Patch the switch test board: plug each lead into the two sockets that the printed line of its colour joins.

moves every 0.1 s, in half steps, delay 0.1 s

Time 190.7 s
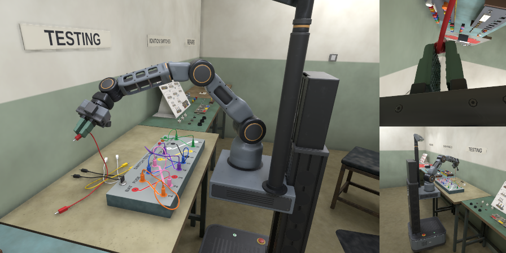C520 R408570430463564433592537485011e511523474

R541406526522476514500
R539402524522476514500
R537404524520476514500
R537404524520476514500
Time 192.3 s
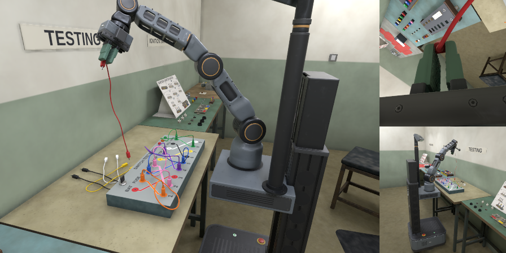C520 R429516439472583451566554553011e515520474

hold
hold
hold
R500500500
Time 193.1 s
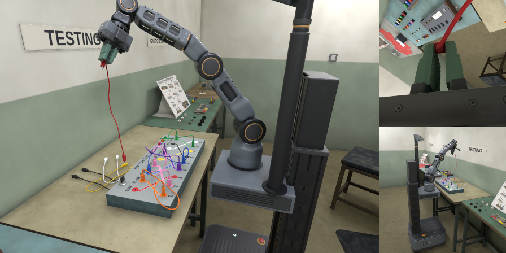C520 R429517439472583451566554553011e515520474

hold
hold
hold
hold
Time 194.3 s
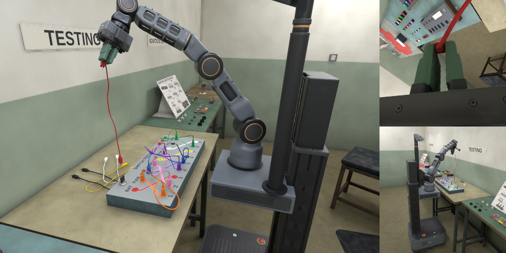C520 R429517439472583451566554553011e515520474

hold
hold
hold
hold
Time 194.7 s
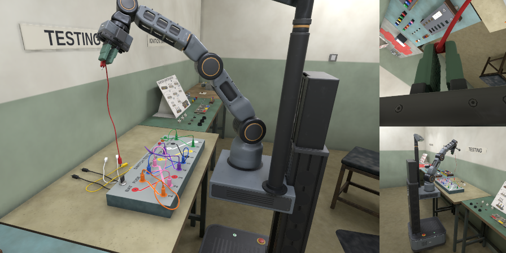C520 R429517439472583451566554553011e515520474

hold
hold
hold
hold
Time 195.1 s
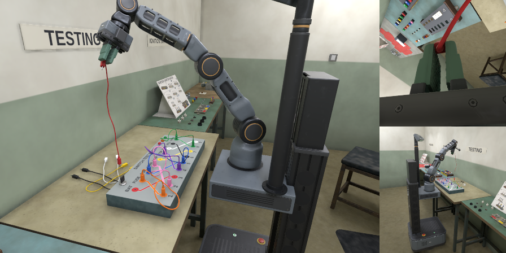C520 R429517439472583451566554553011e515520474

hold
hold
hold
hold
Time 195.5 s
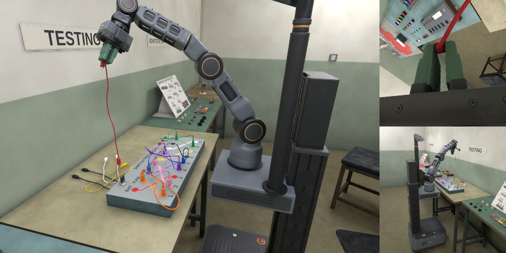C520 R429517439472583451566554553011e515520474

hold
hold
hold
hold
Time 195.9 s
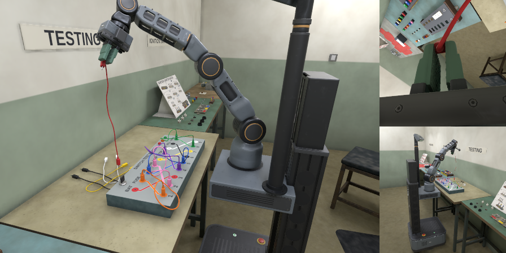C520 R429517439472583451566554553011e515520474

hold
hold
hold
hold
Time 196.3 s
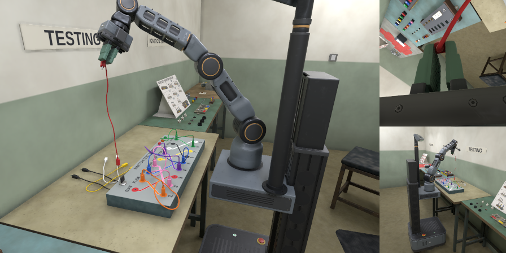C520 R429517439472583451566554553011e515520474

hold
R493518475506494503500
R486540447513488507500
R482556426519486510500
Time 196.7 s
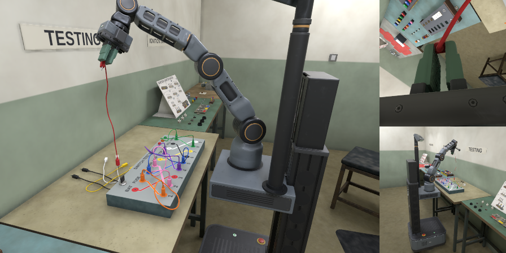C520 R428519436472584453563553557011e515521471

R481560422521484512500
R479564418521482512500
R477566420521484512500
R481572422521484512500
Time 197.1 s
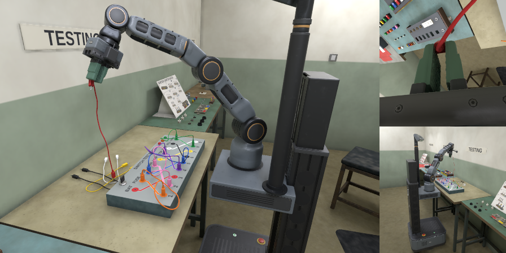C520 R425531421470588462552548570011e513524464

R488574429521484512500
R504584447523482512500
R521590470524480514500
R540590498524480514500
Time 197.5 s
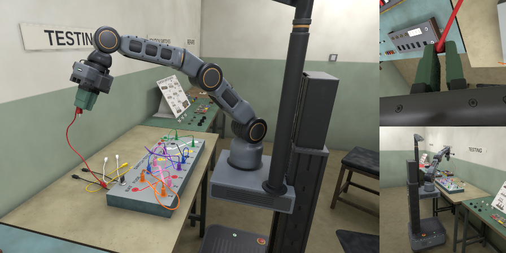C520 R424552404466591475536537585011e516524456

R550590517521484510500
R553590526521484510500
R555592528521484510500
R555592528521484508500
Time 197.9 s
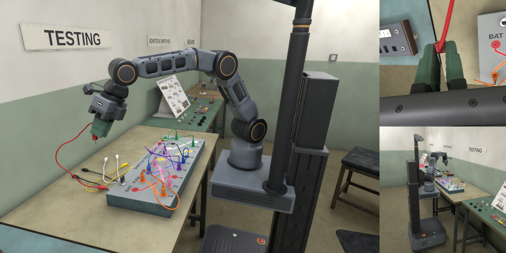C520 R434571408460590485521525595011e528515460

R555592528521486508500
R553594528521486510500
R551592527519486510500
R547594525517486508500
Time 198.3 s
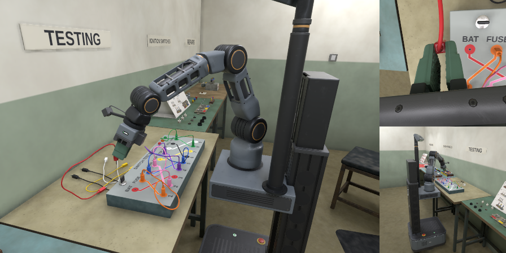C520 R445589413455589493510513599011e533513461

R543592523517488506500
R532578517513490505500
R517558508506494503500
R507530505
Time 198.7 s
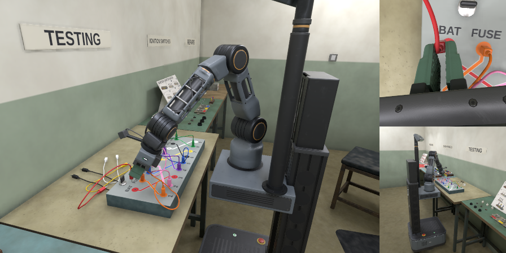C520 R454608418451587499500501600011e533513459

R502510502
hold
hold
hold
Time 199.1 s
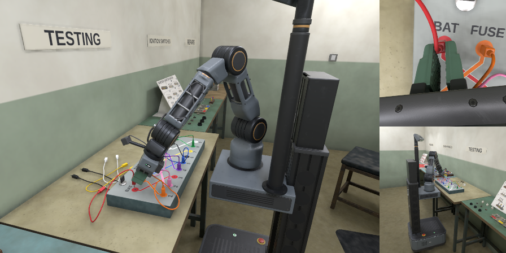C520 R455613419450587499499501600011e532514458

hold
hold
hold
hold
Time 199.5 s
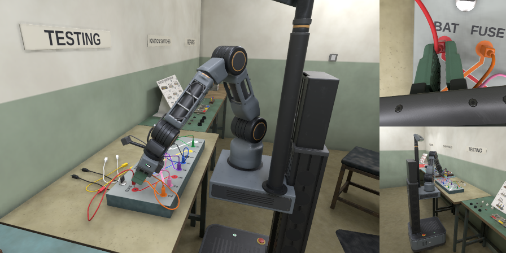C520 R455613419450587499499501600011e532514458

hold
hold
R500500500502500502500
R502504502
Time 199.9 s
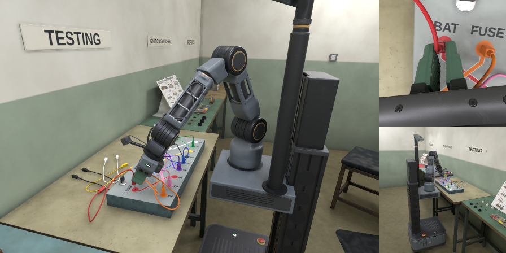C520 R455613419450587499499500600011e532514458

R504508502500502502500
R502510500
R500510500
R500512500
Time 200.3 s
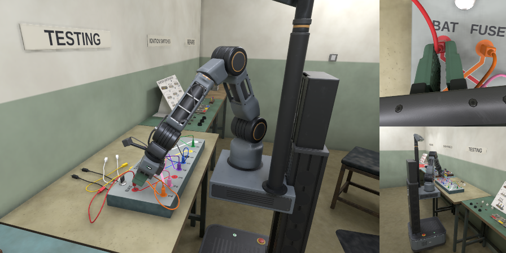C520 R455615419449586500500500600011e531514457

R500512500
R500514500
R498516500
R498514500
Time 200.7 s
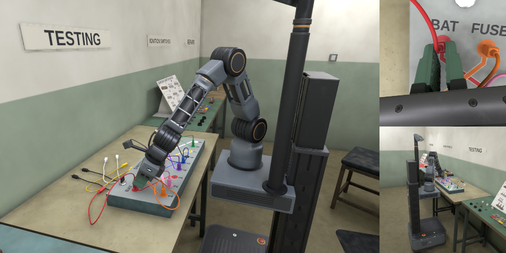C520 R456617419449586500500500600011e530515457

R498514500
R498518500
R498520500
R498522500
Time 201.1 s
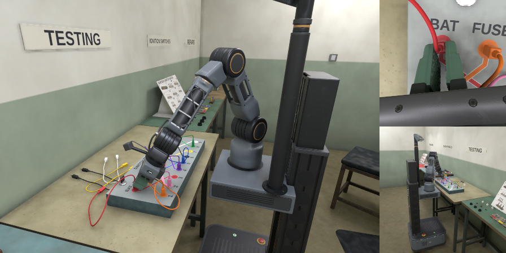C520 R456618419449586500500500600011e530515456

R498522500
R498526500
R498532500
R498502500500500498500
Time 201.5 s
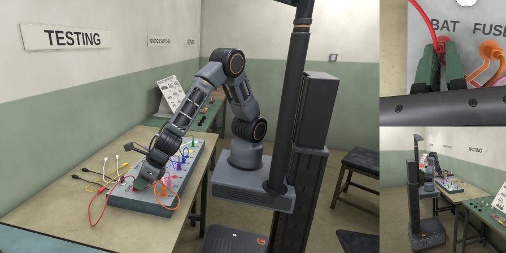C520 R455619419447585500500500600011e529516455

R498502500502500496500
hold
hold
hold
hold
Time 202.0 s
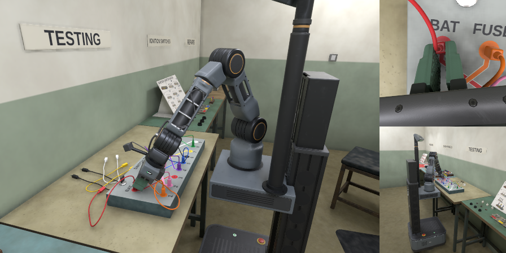C520 R455618419448585500500500600011e529516456

R500502502500498498518
hold
hold
hold
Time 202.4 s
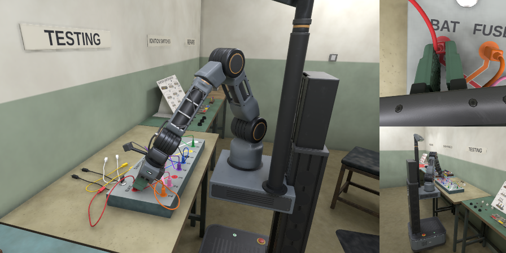C520 R455619419449586500499500600020e529516456

hold
hold
R500492500
R506466499
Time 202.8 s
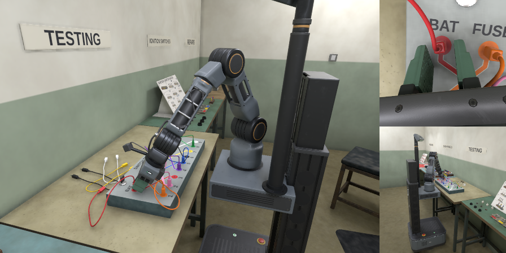C520 R455619419449586500499500600029e529516456

R512436501
R518416502502500500497
R520404502
R520398500500500498500
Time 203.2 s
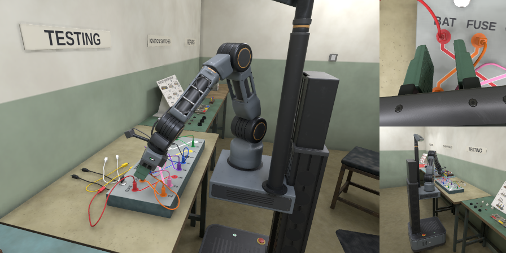C520 R458604419449586500499499600029e536511461

R513404505502498496500
R495432511505488493500
R478462517509478489500
R466490520510472485500
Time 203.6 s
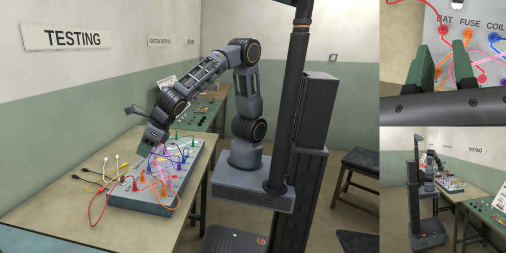C520 R458585421453588499490496599026e545507468

R460506522512470483500
R458514523512470485500
R458516523512470485500
R460518522512470485500
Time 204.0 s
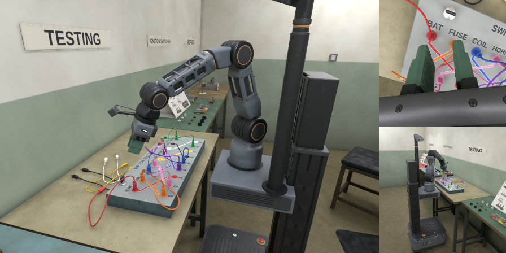C520 R449588426465594497467490594026e536510466

R458518521512470485500
R458518521512470485500
R458518523512470485500
R456518523512470485500
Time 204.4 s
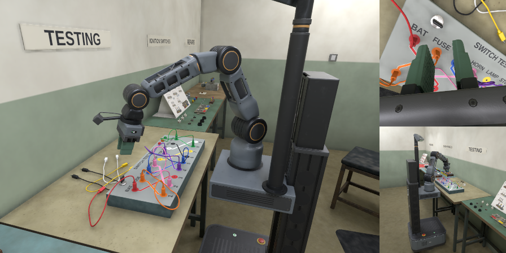C520 R440592430478597500445488583026e525515464

R456518521512470483500
R458518521512472485500
R458518519512472485500
R456520519510470485500
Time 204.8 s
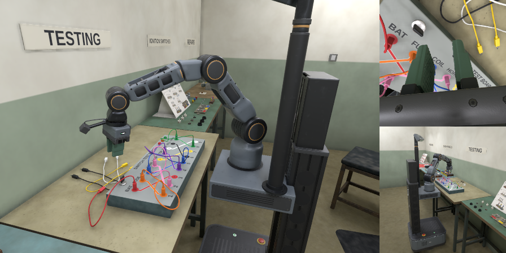C520 R432595434488599504429489569026e516522462

R456524519510470485500
R456530521512470485500
R456540519512472485500
R456558519512472485500
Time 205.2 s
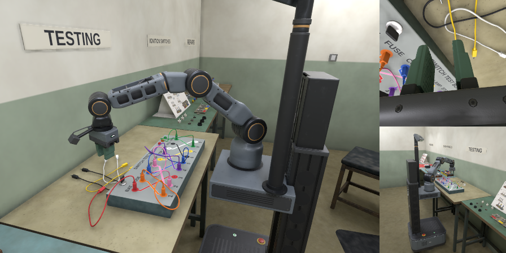C520 R421602439500599512412494548026e500538460

R456576519510472485500
R465588514509478489500
R478590500505486493500
R497576470504492498500
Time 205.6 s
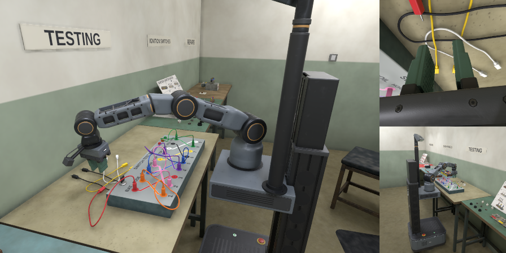C520 R414618442507598519406500533026e491554458

R512552444
R518524440
R513506452
R507500473
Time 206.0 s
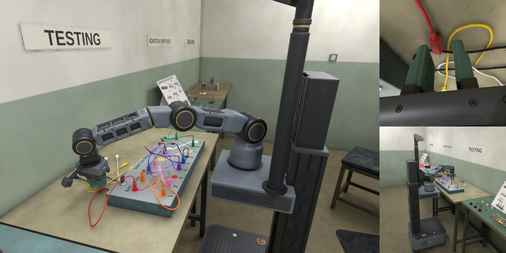C520 R416628430507598520405500531026e490564452

hold
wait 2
R500500500
R500504500498500500500
R500510500496500500500
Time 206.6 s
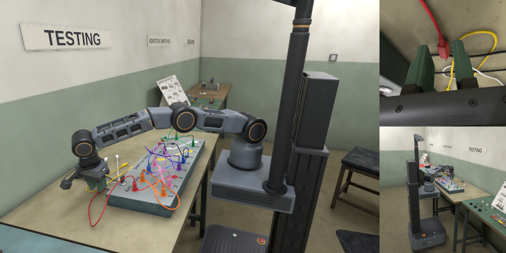C520 R417628429506598520405500531026e491564451

R500512502
R500510500
R500510500
R500512500
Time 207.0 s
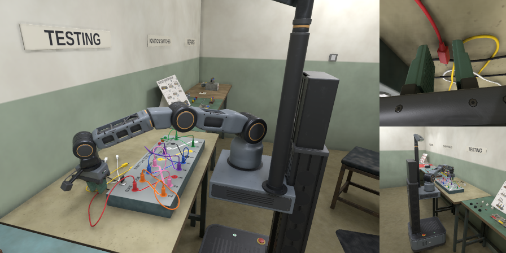C520 R417630429506598519405500531026e490564451

R500512500
R500510500
R500510500
R500510500
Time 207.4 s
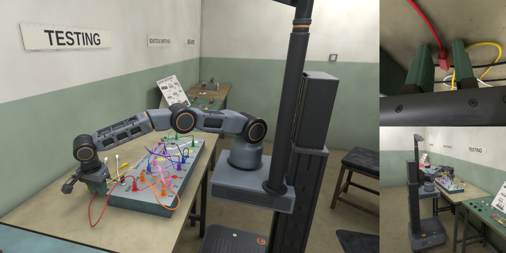C520 R417633429506598519405500531026e490565451

R500512500
R500500500
hold
hold
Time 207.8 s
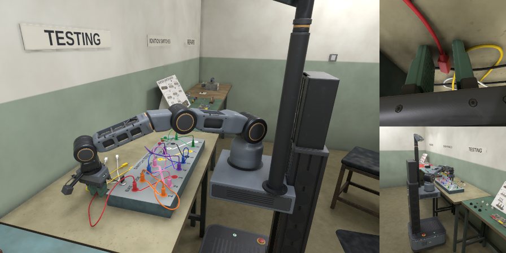C520 R417634429506598518405500531026e490566451

hold
hold
hold
R500500500500500500474
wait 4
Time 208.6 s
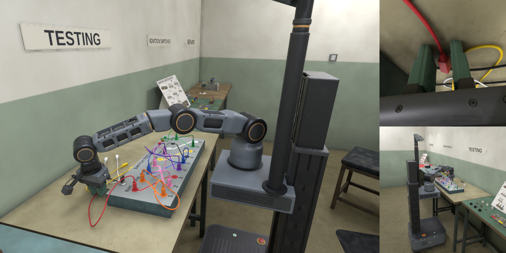C520 R417634429506598519405500531017e490566451

hold
R500494502
R500470502
R501440506
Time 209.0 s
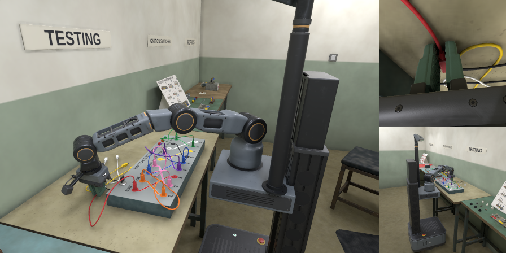C520 R417631429506598519405500531011e490564452

R504420518500502500500
R506414536500504500500
R508420553500504500500
R509432567500506500500
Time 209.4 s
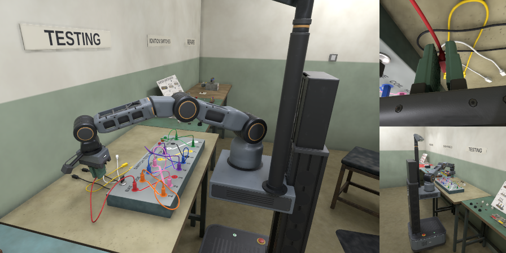C520 R418613436506598518406500533011e494551456

R511456583500508500500
R512480593500508498500
R512510593500508498500
R512532591502508500500
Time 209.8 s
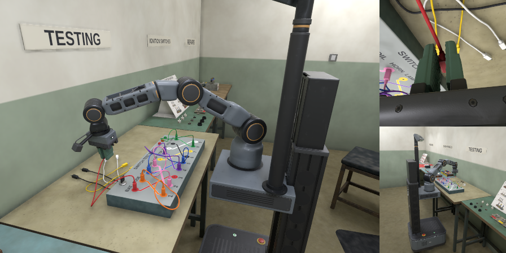C520 R420608456508598517408501539011e497540466

R512544589502506500500
R512548587500506500500
R512552587500508500500
R511550583502508502500
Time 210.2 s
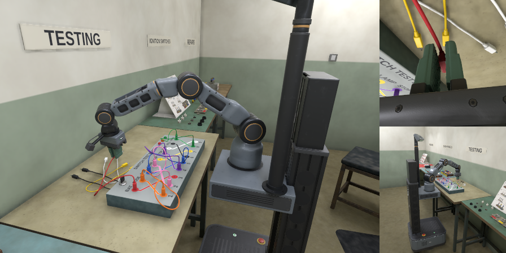C520 R422618473509598517410501543011e497538472

R511554583502506502500
R508554578500506500500
R507548562500506500500
R505538542500504500510
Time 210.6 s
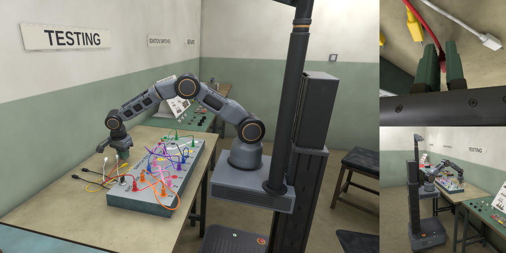C520 R425631492510598517412500548011e495541482

R504520520502500500509
R501506506502500500500
hold
hold
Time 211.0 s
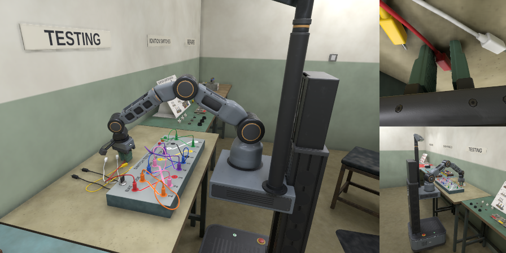C520 R425633494510598518413500549021e494542483

R500496502510500495500
R502492504519500490500
R502492504525500485500
R503494506529500485500
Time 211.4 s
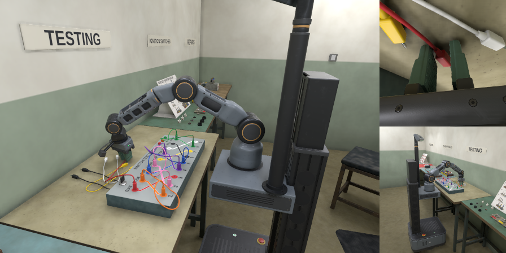C520 R425632495516594529413500549020e493545480

R502494504532500482500
R505494506532502482500
R503496506532502482500
R503496506532500482500
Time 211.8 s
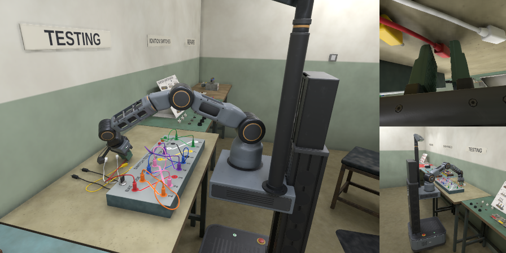C520 R426631496526584548413500549020e490551477

R502496502530500483500
R504496504530500483500
R502498504532500482500
R502500504530500483500
